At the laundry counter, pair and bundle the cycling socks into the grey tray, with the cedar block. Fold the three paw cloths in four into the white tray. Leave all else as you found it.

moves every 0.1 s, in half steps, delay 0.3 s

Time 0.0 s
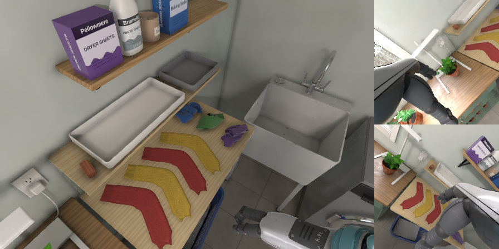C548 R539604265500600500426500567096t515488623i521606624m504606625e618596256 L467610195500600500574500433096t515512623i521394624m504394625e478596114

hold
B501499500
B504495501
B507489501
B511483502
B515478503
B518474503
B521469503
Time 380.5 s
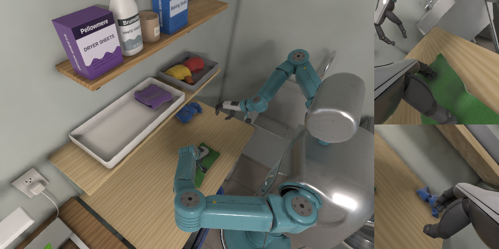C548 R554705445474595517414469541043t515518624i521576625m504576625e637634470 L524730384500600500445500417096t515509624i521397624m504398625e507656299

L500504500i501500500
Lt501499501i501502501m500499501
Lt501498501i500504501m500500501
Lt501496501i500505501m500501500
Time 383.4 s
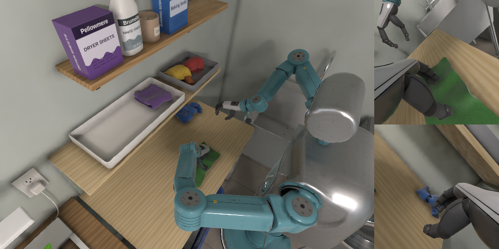C548 R554705445474595517414469541043t515518624i521576625m504576625e637634470 L525726385500600500445500417064t515493624i521414626m504414625e507654299

L502504501
L500508500
L498508499
L500508500
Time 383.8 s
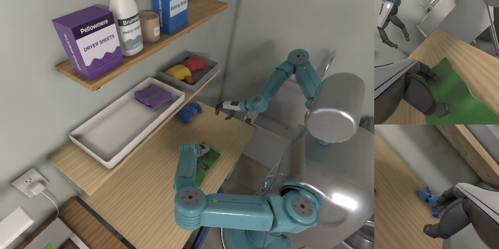C548 R554705445474595517414469541043t515518624i521576625m504576625e637634470 L525726386500600500445500417059t515490624i521415626m504415625e507654300

L500508500
L500508500
hold
hold
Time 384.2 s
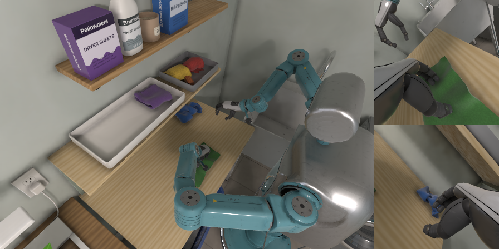C548 R554705445474595517414469541043t515518624i521576625m504576625e637634470 L525728385500600500445500417060t515490624i521415626m504415625e507655300

L500500500
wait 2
L500502500
L500504500
L500506500
hold
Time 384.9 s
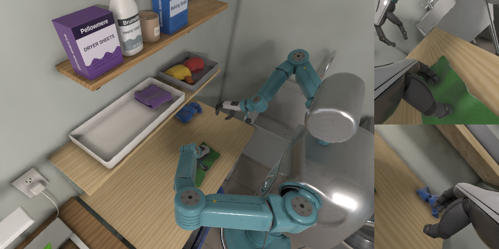C548 R554705445474595517414469541043t515518624i521576625m504576625e637634470 L525729385500600500445500417060t515490624i521415626m504415625e507656300

hold
L500504500t500498500i500502500m500503500
Lt500495500m500502500
Lt500487499i500508499m500504499
L500504500t501479497i500513499m500507499
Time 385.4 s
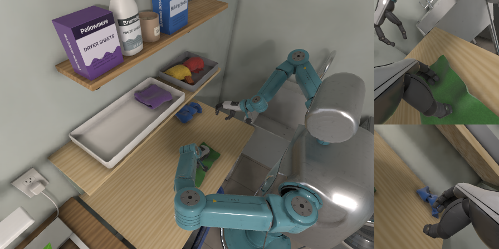C548 R554705445474595517414469541043t515518624i521576625m504576625e637634470 L525729386500600500445500417060t515490624i521415626m504415625e507656300

Li500512499m500507500
L498504499t500491499m500506500
L498504499t500499501m500505501
Lt500502501m500504500
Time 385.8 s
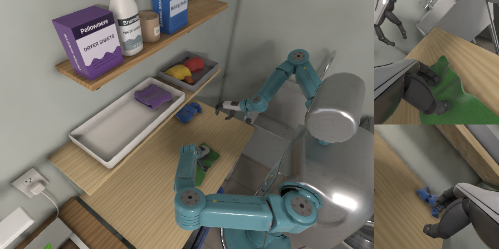C548 R554705445474595517414469541043t515518624i521576625m504576625e637634470 L525730386500600500445500417043t516479624i521422625m504420624e507656301

Lt500503501i500501500
L500506497m500503500
Lt499503501
hold
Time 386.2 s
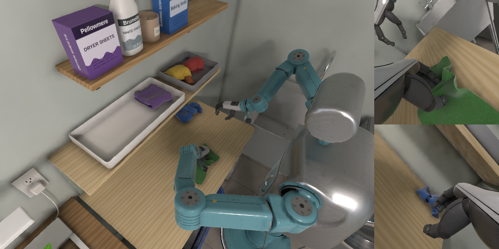C548 R554705445474595517414469541043t515518624i521576625m504576625e637634470 L525730386500600500445500417029t516472623i521429625m504427625e507656301

hold
Lt500504501i500498501m500499501
Lt500509501i500494501m500495501
Lt500511500i500492500m500493500
Lt500510500i500493500m500493500
L500506500t500509500i500494500m500494500
Lm500495500
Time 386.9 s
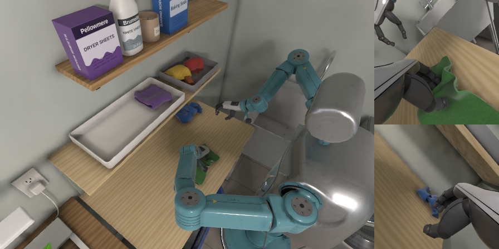C548 R554705445474595517414469541043t515518624i521576625m504576625e637634470 L525730386500600500445500417036t515477624i521427625m504427625e507656300

Lt500505500i500496500
Lt500499501i500501501m500501501
Lt500492500i500504500m500501500
Lt501483498i500510499m500505500
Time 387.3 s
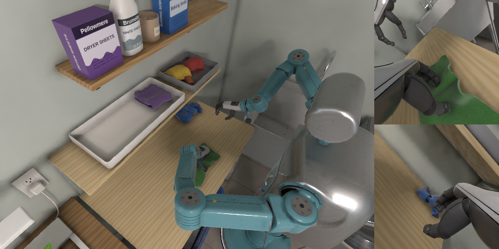C548 R554705445474595517414469541043t515518624i521576625m504576625e637634470 L525730386500600500445500417050t515486624i521421625m504421625e507656301

Lt502475495i500515498m500507499
Lt502477494i500515497m500509498
Lt501486497i500511498m500508499
Lt500496500i500506499
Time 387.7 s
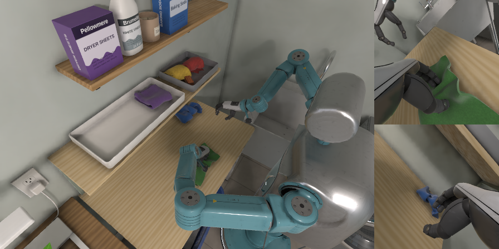C548 R554705445474595517414469541043t515518624i521576625m504576625e637634470 L525730386500600500445500417037t515476624i521426625m504423625e507656301

Lt500501501i500503500m500503501
hold
Lt499502501i500502500
L498506499t500500501m500503500
Lt500494499i500506499m500505500
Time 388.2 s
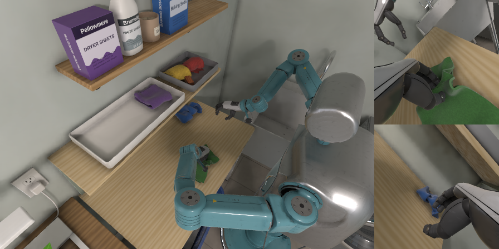C548 R554705445474595517414469541043t515518624i521576625m504576625e637634470 L525730386500600500445500417016t516464622i521435624m504432624e507657301

Lt501489497i499509498m500506499
Lt501483494i499513496m500508498
Lt501483494i499513496m500508498
L500504497t502483493i500513496
Lt502483493i500513496m500507498
Lt502482493i500514496
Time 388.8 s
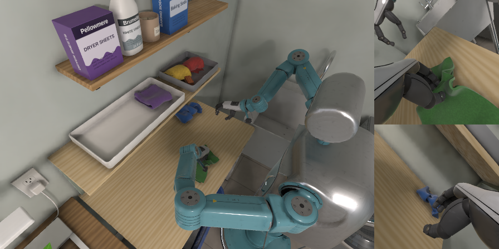C548 R554705445474595517414469541043t515518624i521576625m504576625e637634470 L525730386500600500444500417011t516462622i521438624m504436624e507657301

Li499514495
L500506497t502481492i499514495m500507498
Li499515495
hold
Lm501507498
Lt502480492m501508498
L498506499i499515494
hold
Li499516494
Lt502479491
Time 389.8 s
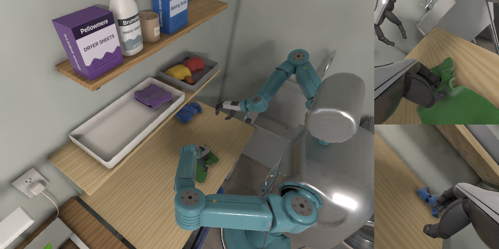C548 R554705445474595517414469541043t515518624i521576625m504576625e637634470 L525730386500600500445500417008t516462623i521440625m504439625e507657301

hold
Lm500508497
hold
L500500500500500500500
L498500499
L498498499
L500490497
L500482497501498498500
L500474500
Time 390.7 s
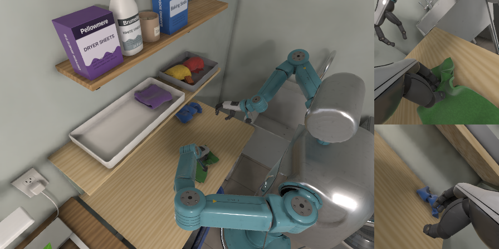C548 R554705445474595517414469541043t515518624i521576625m504576625e637634470 L525730386500600500444500417007t516462623i520440625m504439625e507657300

L500468500503498500500
L499466502503496500500
L500468500
L498466499503496497500
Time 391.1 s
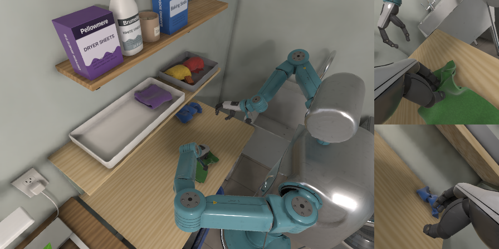C548 R554705445474595517414469541043t515518624i521576625m504576625e637634470 L525725385501600501445501416007t516462623i520440625m504440625e507655299

L497462497505492497500e501480480
L495458496508488496500e502478473
L494456495510484495500e503480469
L494454495512482495500
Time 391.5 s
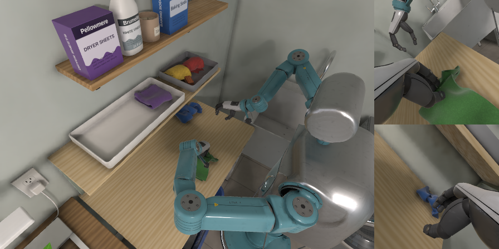C548 R554705445474595517414469541043t515518624i521576625m504576625e637634470 L525718385502600503448504415007t516462623i520440625m504440625e507652296

L494452495512482495500
L492450494512480495500
L491450495512480495500
L494456495512482495500
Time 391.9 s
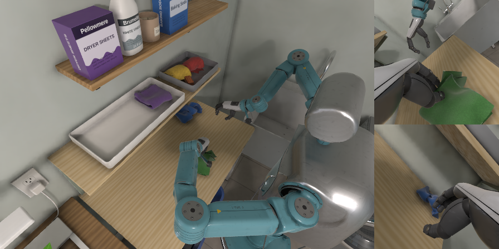C548 R554705445474595517414469541043t515518624i521576625m504576625e637634470 L524708385504599511459512410007t515461623i520440625m504439625e508647290

L495464496510486495500
L497474497505490497500
L497484497504494498500
L498492499e502492494
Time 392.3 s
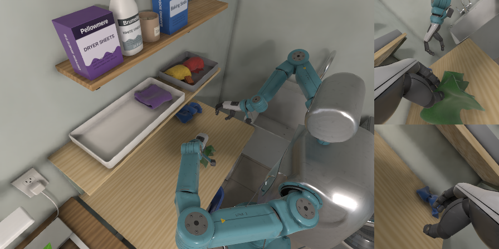C548 R554705445474595517414469541043t515518624i521576625m504576625e637634470 L522698384505598521472521406007t514461622i520440625m504439625e509644282

L500498500501498498500
hold
hold
hold
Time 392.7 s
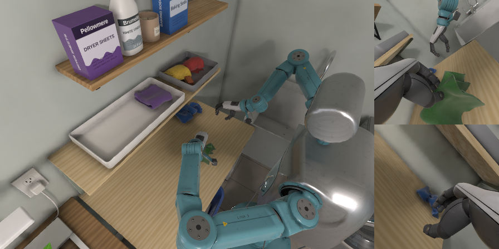C548 R554705445474595517414469541043t515518624i521576625m504576625e637634470 L522695383506597523476524406007t514461622i520440625m504439625e510643279

hold
hold
hold
L500500500502500501500
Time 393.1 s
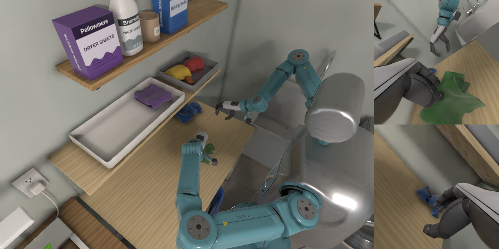C548 R554705445474595517414469541043t515518624i521576625m504576625e637634470 L522695384506597523477524406007t514461622i520440625m504439625e510642279

hold
hold
hold
hold
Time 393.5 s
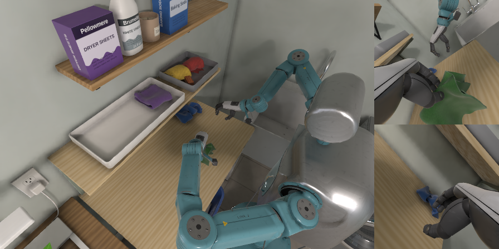C548 R554705445474595517414469541043t515518624i521576625m504576625e637634470 L522695384505597524477524406007t514461622i520440625m504439625e510642279

hold
hold
hold
hold
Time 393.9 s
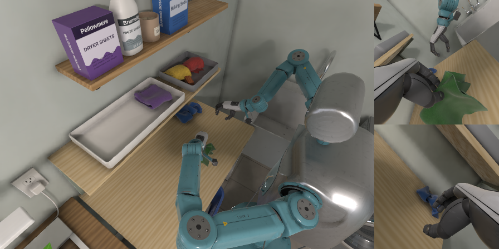C548 R554705445474595517414469541043t515518624i521576625m504576625e637634470 L522695384505597524477524406007t514461622i520440625m504439625e510642279

hold
hold
hold
hold
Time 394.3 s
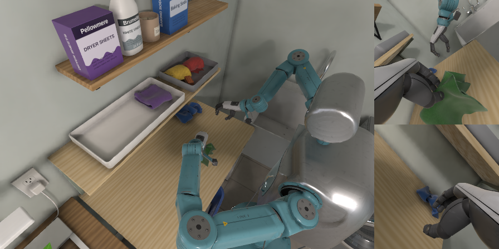C548 R554705445474595517414469541043t515518624i521576625m504576625e637634470 L522695384505597524477524406007t514461622i520440625m504439625e510642279

hold
hold
hold
hold
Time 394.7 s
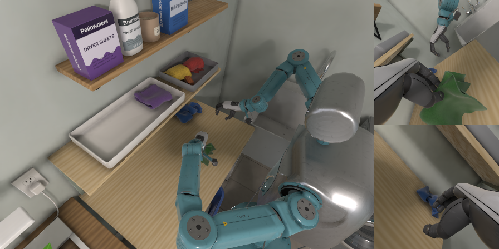C548 R554705445474595517414469541043t515518624i521576625m504576625e637634470 L522695384505597524477524406007t514461622i520440625m504439625e510642279

hold
hold
hold
hold
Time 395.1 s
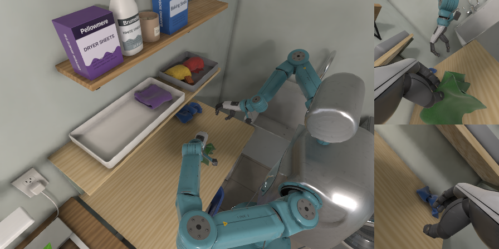C548 R554705445474595517414469541043t515518624i521576625m504576625e637634470 L522695384505597524477524406007t514461622i520440625m504439625e510642279

hold
hold
L497500503501498498500
L494500508503494500500
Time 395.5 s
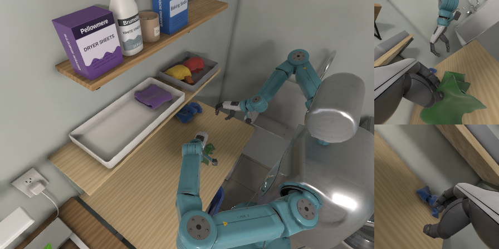C548 R554705445474595517414469541043t515518624i521576625m504576625e637634470 L522695384505597524477524406007t514461622i520440625m504439625e510642279

L488500514507488501500
L483500520510484501500
L478502526511480499500
L475502529513476500500
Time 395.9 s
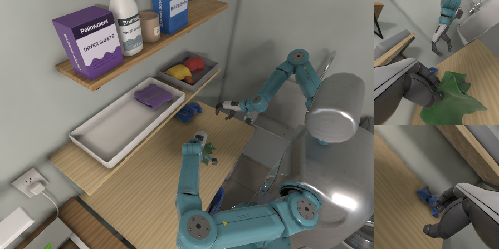C548 R554705445474595517414469541043t515518624i521576625m504576625e637634470 L521695385505597525480526406007t513461622i520440625m504439625e510642280

L477500530516476500500i500516494
L480500530516476500500
L475502529516476500500
L473500529516474500500t505479492
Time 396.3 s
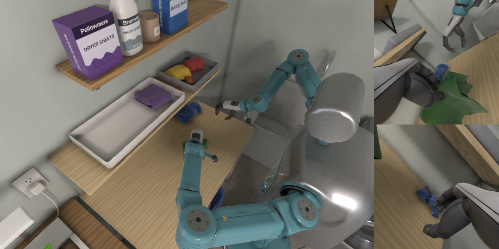C548 R554705445474595517414469541043t515518624i521576625m504576625e637634470 L516695391500594534494534406007t513461622i520440625m504438625e510640282

L473502529516474500500m500509496
L474502530516476503500
L473504532517478504500i498517493m501510495
L471506531519478506500t506479491
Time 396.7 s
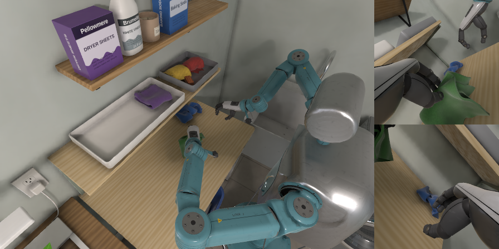C548 R554705445474595517414469541043t515518624i521576625m504576625e637634470 L511695398494590543511544411006t512460622i522440625m504438626e509650284

L471508531518476507500
L471508531518476507500e506554526
L473508532518478507500e509552529
L473506529518480507500
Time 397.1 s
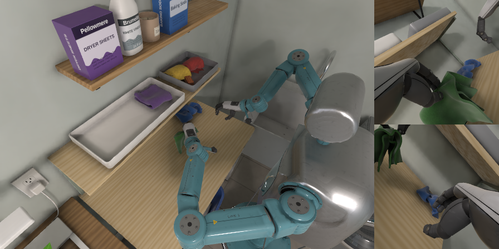C548 R554705445474595517414469541043t515518624i521576625m504576625e637634470 L504696405483584552524554420006t511460622i520440625m505437626e508663287

L475506526515480507500m500511496
L481506523513482506500
L487504518509488505500
L491502511507492504500
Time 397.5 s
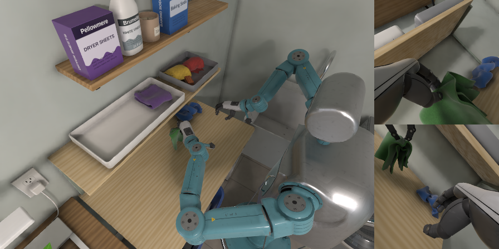C548 R554705445474595517414469541043t515518624i521576625m504576625e637634470 L498697411471576558534565431006t510460622i520440625m505437626e510675293

hold
L499502502
hold
hold
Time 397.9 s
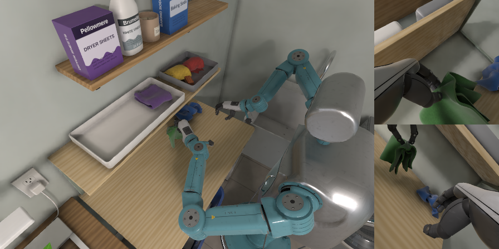C548 R554705445474595517414469541043t515518624i521576625m504576625e637634470 L495698415464572559537570439006t510460622i520440625m505437626e513682298

hold
hold
hold
hold
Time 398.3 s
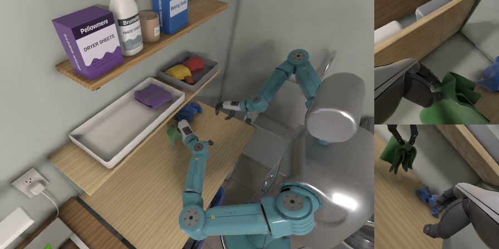C548 R554705445474595517414469541043t515518624i521576625m504576625e637634470 L495698415464572560537570439006t510460622i520440625m505437627e513682298

hold
hold
hold
hold
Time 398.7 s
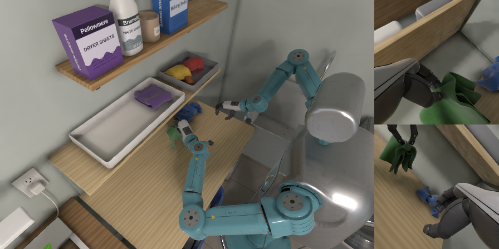C548 R554705445474595517414469541043t515518624i521576625m504576625e637634470 L495698415464572560537570439006t510460622i520440625m505437627e513682298

hold
hold
L501502498
L504506495
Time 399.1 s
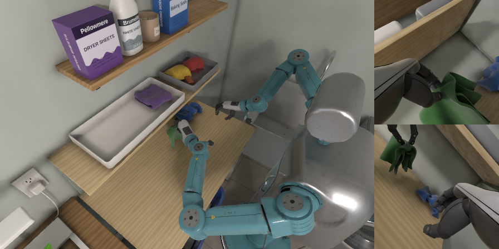C548 R554705445474595517414469541043t515518624i521576625m504576625e637634470 L495698415464572560537570439006t510460622i520440625m505437627e513682298

L506510490502500501500
L509514487
L511520483502500501500
L512522479503500503500
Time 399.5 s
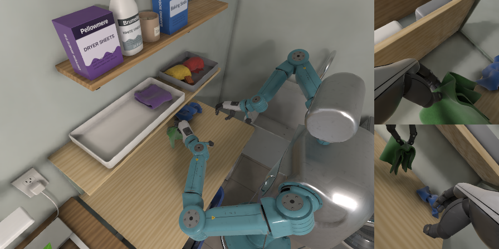C548 R554705445474595517414469541043t515518624i521576625m504576625e637634470 L495699414463571560537570439006t510460622i520440625m505437627e513683298

L514524478
L514522478503500500500
L514522478503500500500
L514522478e508512478
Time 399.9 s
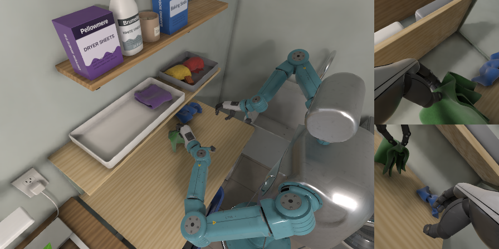C548 R554705445474595517414469541043t515518624i521576625m504576625e637634470 L498703410463570561536571440006t510460622i520440625m505437627e515686294

L515520476502500501500e508510475
L516520475e511512475
L516520475502500501500e514514475
L515520473503500503500e514512475
